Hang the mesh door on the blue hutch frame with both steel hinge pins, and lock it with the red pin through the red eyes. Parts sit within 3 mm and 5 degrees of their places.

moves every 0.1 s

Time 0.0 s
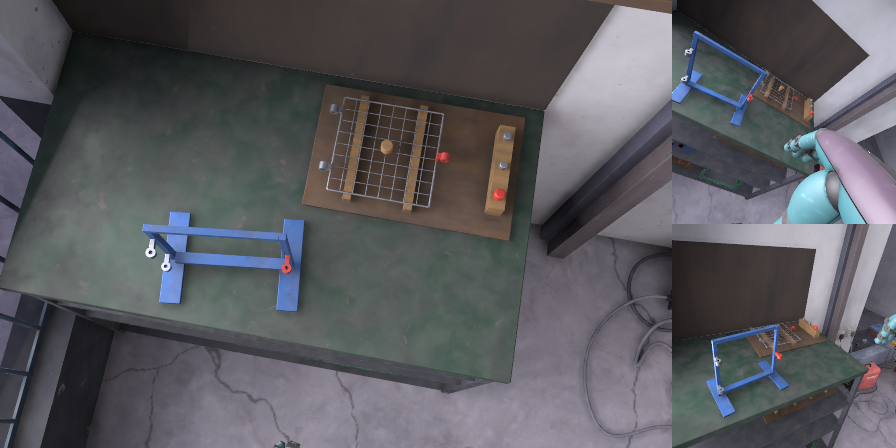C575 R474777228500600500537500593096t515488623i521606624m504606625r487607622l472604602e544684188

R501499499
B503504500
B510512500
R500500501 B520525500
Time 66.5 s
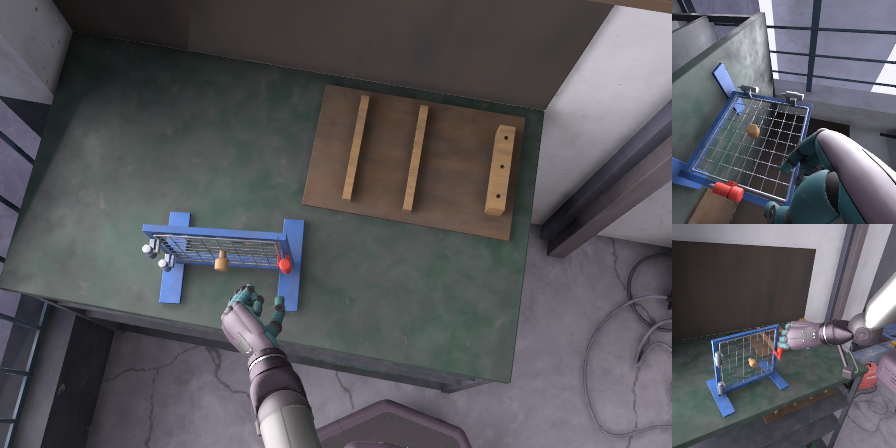C575 R468808300530558576407499538022t515521624i515573626m506543574r490540565l479540559e494694222

hold
hold
hold
R501500500
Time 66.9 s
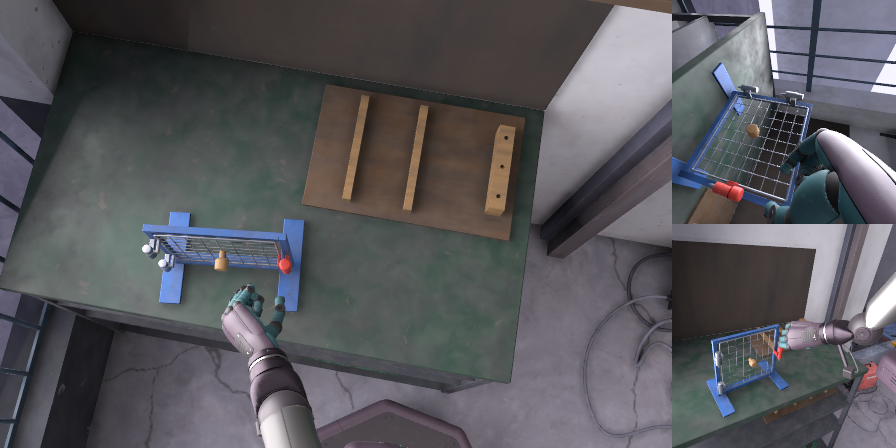C575 R468808300530558576407499538021t515521624i515573626m506543574r490540566l479540559e494694222

hold
hold
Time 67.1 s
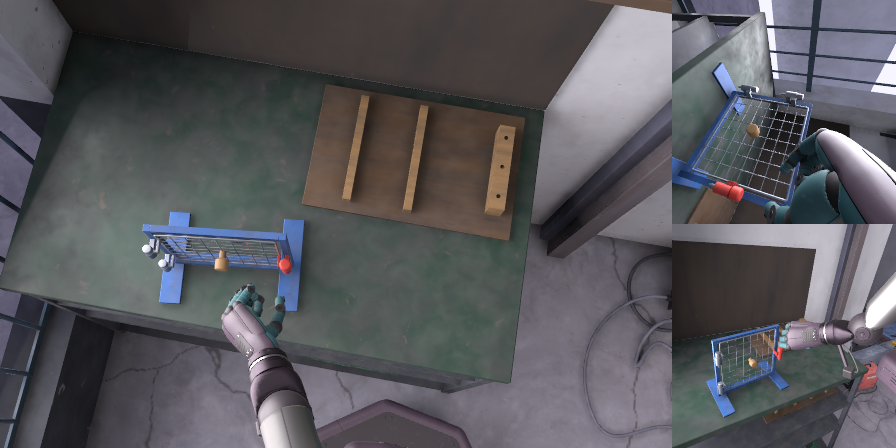C575 R468808300530558576407499538021t515521624i515573626m506543574r490540566l479540559e494694222

R501499500
done
